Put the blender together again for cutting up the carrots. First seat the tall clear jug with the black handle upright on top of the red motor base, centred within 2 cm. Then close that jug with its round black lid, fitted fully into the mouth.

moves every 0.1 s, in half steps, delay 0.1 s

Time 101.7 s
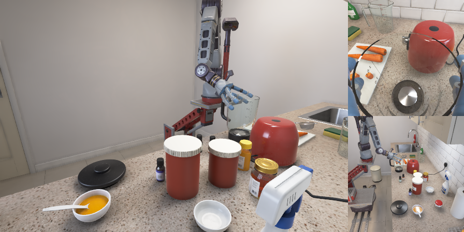C517 R578544450564550441432500427126t518417641i518582642m482582642r482418642e553429526

Rt500507505i500491505m500491505r500509505
Rt500509505i500499501m500489504r500511504
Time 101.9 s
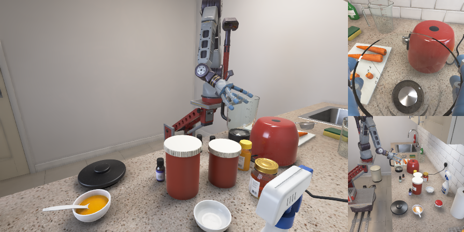C517 R578544450564550441432500427126t518419642i518582642m482581643r482419643e553429526

Rt500510502m500489502r500511502
Rt500497498m500502500r500507501
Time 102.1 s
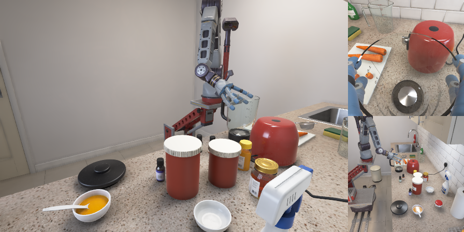C517 R578544450564550441432500427126t518423645i518581643m482575645r482425646e553429526

Rt500500499i500488505m500491504r500507503
Rt500511504i500471509m500472507r500523506
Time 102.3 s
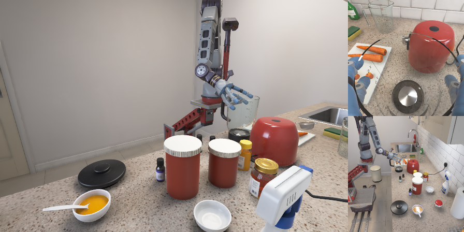C517 R578544450564550441432500427126t518425645i518583642m482575645r482429646e553429526

Rt500524506i500458509m500456506r500540505
Rt500527507i500457508m500455505r500548504
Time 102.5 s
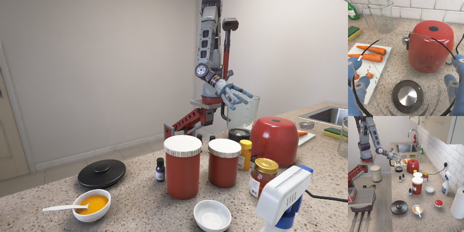C517 R578544450564550441432500427126t518424644i518577645m482572647r482428646e553429526

Ri500460507m500456504r500548504
Ri500460507
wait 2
R500482500
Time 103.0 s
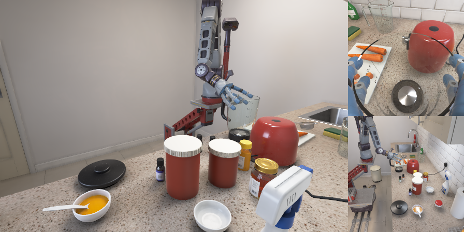C517 R578544450564550441432500427126t518424645i518575645m482571647r482429647e553429526

R500460500
R492428499
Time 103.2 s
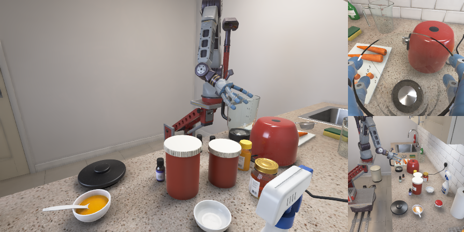C517 R578543450564550441432500427126t518424645i518575645m482571647r482429647e553428527

R480406500
R471396493498500498500
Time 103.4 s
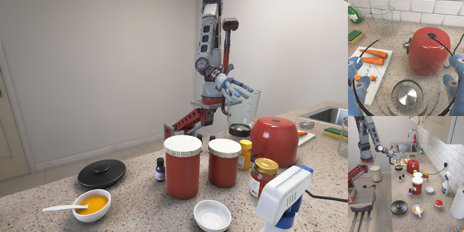C517 R577535450564550441432500427126t518424645i518575645m482571647r482429647e555425532

R468398481
R472406461
